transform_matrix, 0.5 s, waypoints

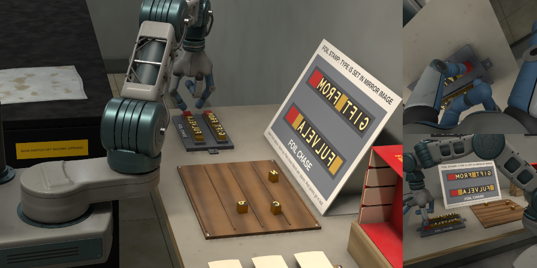R 468 429 49, 0 0 -100, 99 13 0, 26, tips 0 -22 158, 126 0 136, 0 22 157, 24 0 98. Base. Camera -18 -1222 758, 27 87 -42, 96 -28 5
matrix: -0.130 0.991 0.000 0.468 0.991 0.130 0.003 0.429 0.003 0.000 -1.000 0.049; gripper: 0.026; thumb: 0.000 -0.022 0.158; index: 0.126 0.000 0.136; middle: 0.000 0.022 0.157; ring: 0.024 0.000 0.098
base: 0.000 0.000 0.000

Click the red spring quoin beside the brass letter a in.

matrix: -0.329 0.944 -0.002 0.478 0.944 0.329 0.002 0.433 0.003 -0.001 -1.000 0.032; thumb: 0.000 -0.023 0.158; index: 0.126 0.000 0.135; middle: 0.000 0.023 0.157; ring: 0.023 0.000 0.098
